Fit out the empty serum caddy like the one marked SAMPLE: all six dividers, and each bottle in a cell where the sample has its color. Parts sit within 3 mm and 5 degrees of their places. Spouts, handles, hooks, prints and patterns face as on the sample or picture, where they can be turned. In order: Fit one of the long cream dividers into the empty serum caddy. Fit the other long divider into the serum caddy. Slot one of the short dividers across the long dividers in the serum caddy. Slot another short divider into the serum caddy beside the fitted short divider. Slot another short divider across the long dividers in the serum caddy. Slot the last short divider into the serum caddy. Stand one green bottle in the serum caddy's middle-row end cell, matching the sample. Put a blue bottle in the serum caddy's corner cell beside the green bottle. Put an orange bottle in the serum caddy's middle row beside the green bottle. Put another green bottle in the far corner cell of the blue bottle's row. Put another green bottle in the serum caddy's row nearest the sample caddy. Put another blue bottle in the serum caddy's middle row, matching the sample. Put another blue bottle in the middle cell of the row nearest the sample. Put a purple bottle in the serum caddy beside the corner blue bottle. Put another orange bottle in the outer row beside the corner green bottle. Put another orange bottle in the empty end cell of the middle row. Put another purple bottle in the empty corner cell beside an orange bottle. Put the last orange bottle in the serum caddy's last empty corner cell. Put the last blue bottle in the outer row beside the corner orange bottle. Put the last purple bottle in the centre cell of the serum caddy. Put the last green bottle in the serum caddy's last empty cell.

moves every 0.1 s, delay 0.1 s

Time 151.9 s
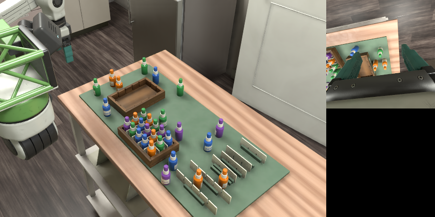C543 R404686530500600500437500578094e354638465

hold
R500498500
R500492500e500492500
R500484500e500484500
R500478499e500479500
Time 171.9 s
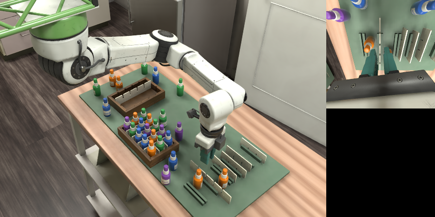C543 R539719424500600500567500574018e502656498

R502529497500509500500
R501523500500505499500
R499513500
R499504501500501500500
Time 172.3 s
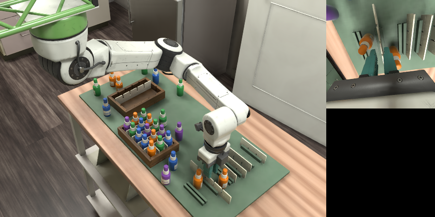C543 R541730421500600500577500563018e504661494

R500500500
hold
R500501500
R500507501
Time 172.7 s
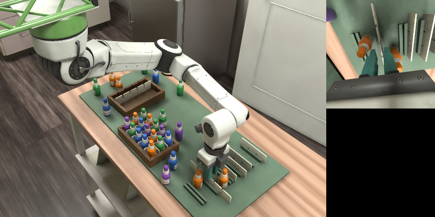C543 R541731421500600500578500563018e503662493

R500515501
R500518500
R500517500
R500510500
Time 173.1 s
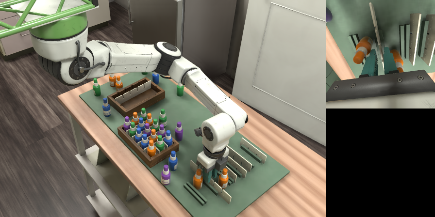C543 R541736421500600500578500563018e502665493

hold
hold
R500500500500500500482
hold
hold
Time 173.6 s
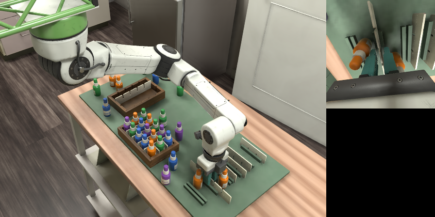C543 R541739421500600500578500563018e502666492

hold
hold
hold
hold
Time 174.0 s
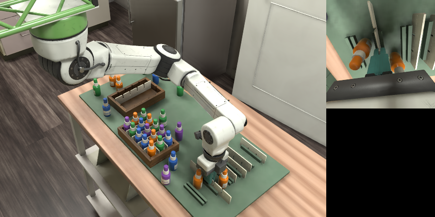C543 R541739421500600500578500563002e502666492

hold
hold
hold
R499500500
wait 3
R500491500e502493503
R499480501e503488505
R498465503e502481510
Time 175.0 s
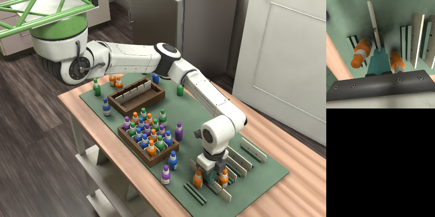C543 R541737422500600500578500563002e502665493

R495454509e499476515
R486451523e488474526
R477457537500499500500e473476537
R470467548500496500500e459481543
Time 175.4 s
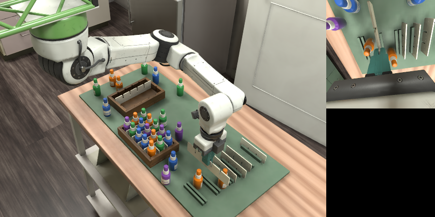C543 R537718428500600500578500563002e501656500

R467477553500492501500e449486543
R466487556500485501500e440492540
R465493557500479501500e434495535
R464497557500474500500e427498530
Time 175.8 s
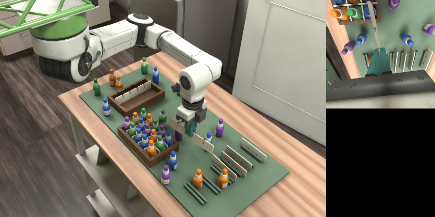C543 R523710451500600500567500575002e480650517

R464499558500470500500e423499523
R465500558500469501500e423498516
R465501557500468501500e425497508
R465500557501468500500
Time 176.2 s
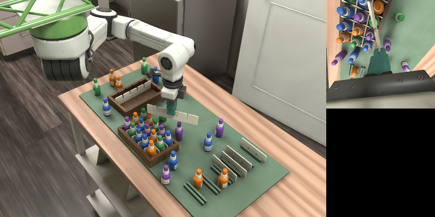C543 R508709475500600499529501596002e447649527

R464500558501469500500
R464500558500469501500
R465500558500468501500e441494488
R465503557501469500500
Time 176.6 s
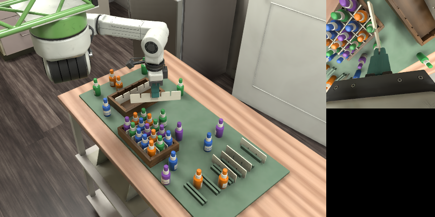C543 R492709500500600499482501598002e416648525

R466508555501470500500
R469518550500473500500
R474526542500478500500
R483526527500485500500e488511490
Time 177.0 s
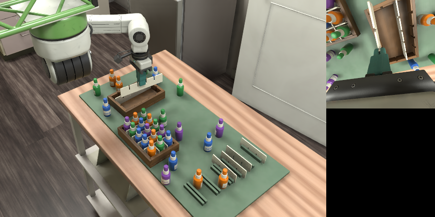C543 R478715522500600499443501582002e397649518

R493520512501491500500
R498512504501496501500
hold
hold
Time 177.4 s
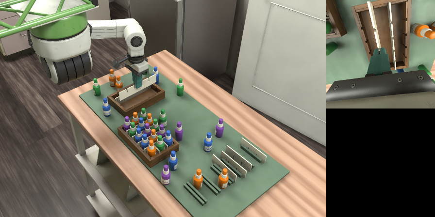C543 R475722528500600500434500575002e394653515

hold
R501504499
R501510499
R501513500
R501513500
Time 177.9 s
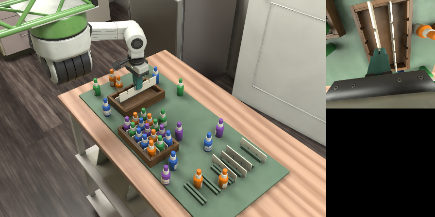C543 R475725528499600500434500575002e394654515

R500513499
R500513499
R500514500
R500515500
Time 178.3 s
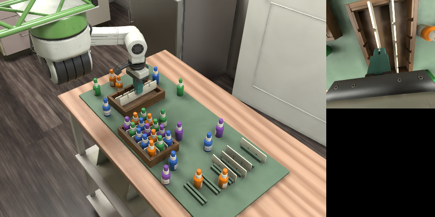C543 R475731527499600500434500575002e395658514

R500513500
R500509500
R500505500
hold
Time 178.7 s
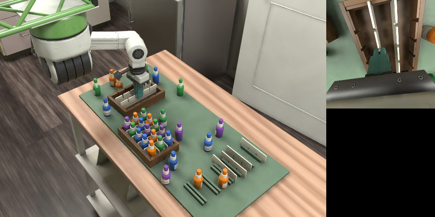C543 R475736528499600500434500575002e396661513

hold
R500500500500500500516
hold
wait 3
R500500499
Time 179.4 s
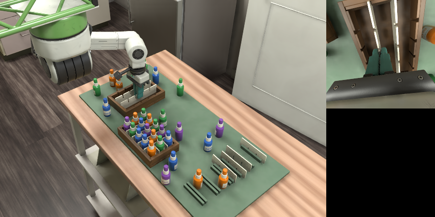C543 R475736528500600500434500575012e396661513

hold
hold
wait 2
R500492500
R500483499
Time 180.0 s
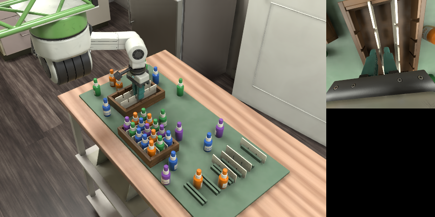C543 R475736527500600500434500575018e396661513

R504474495500501500500e500486506
R510469489500503500500e504483509
R522472475500507500500e516487513
R532478462500511500500e528495515
